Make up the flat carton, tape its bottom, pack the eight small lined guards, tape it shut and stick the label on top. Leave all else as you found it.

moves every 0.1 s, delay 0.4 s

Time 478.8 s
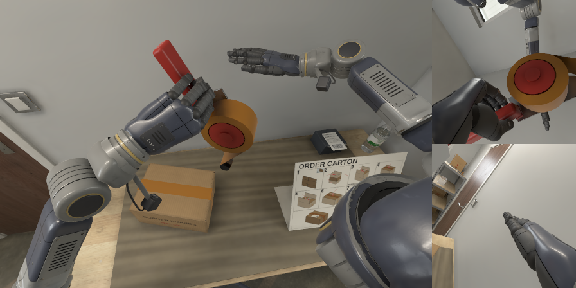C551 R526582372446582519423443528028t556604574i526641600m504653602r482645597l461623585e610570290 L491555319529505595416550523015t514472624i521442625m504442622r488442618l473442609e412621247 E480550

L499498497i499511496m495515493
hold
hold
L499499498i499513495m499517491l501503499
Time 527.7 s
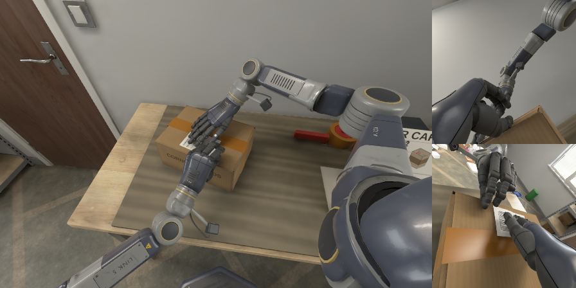C550 R503625359496600500413497450030t556604574i527643597m504655600r482643599l461623585e580567323 L501614332545536582484593468012t516466624i523439625m506439625r490460566l479461559e410624237 E480550

R500486496i497495505e499474502 L494488487t499504501e499503482
R504477490r499500500e506472498 L490481480t500502500e496502477
R517485485503503492500i500502498m499480515r501502497e515479491 L487479479t500499500
R523498486i502505495m501489507r502503497 L482482484501500503500
R517508493i503505495m501496503r502503497 L474487492503501509500t500499500
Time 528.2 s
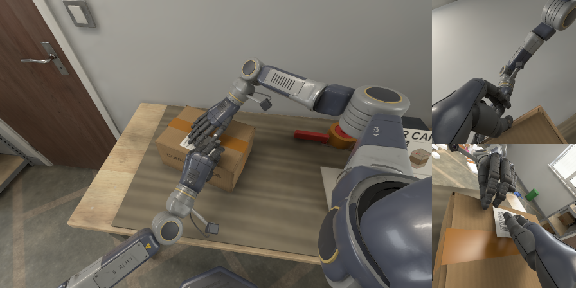C550 R503625358496600500413497450030t555604574i527643598m504654601r482643600l461623585e580566323 L501614332545536582484593468012t515466624i523439625m506439625r490460566l479461559e410624236 E480550

R509515498m502499501 L466493501505502514500
R505518501m503499501 L459496508506503516500
R503517500m503497502 L456497511506503516500
R500511498m504496504 L456498511506502516500
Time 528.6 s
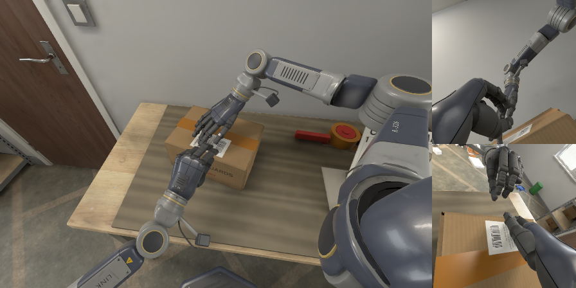C550 R509618353504600503412505453019t556604574i525641600m500634619r481643599l461623585e586559318 L495605323545536582483593468013t515468624i523439625m506439625r490460566l479461559e406623226 E480550

R498502496m504494505 L455498510506502516500
R497492494m505498502e495485504 L455497510506502516500
R502490492m506500500e499483501 L457498512506502516500
R511496490m506502499 L460500515506502516500
